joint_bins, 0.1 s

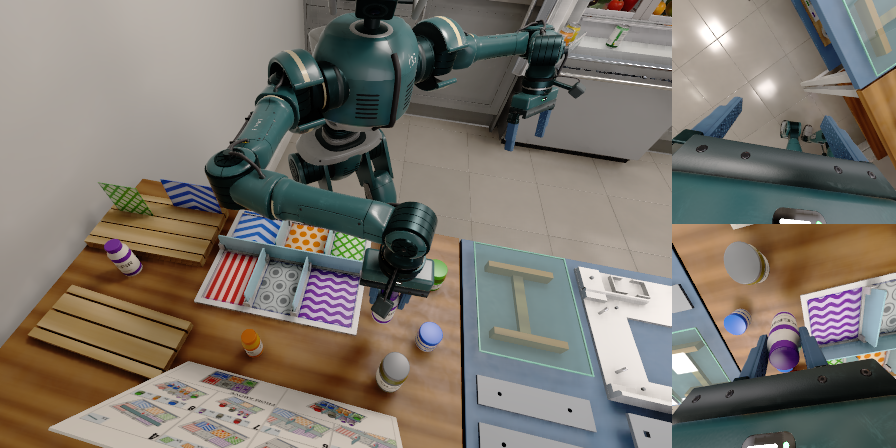R joints 96 46 -87 82 -87 97 79, 532 -276 147, 1 0 -100, -67 -74 0, 41. L joints 89 78 -67 135 91 -96 57, 356 292 184, 30 0 -95, 0 -100 0, 110. Torso joints 365. Base. Camera 707 -512 710, -52 34 -78, 51 86 3

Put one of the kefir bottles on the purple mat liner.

127 142 129 147 129 128 134 67 128 128 128 128 128 128 128 255 128 128 128 128
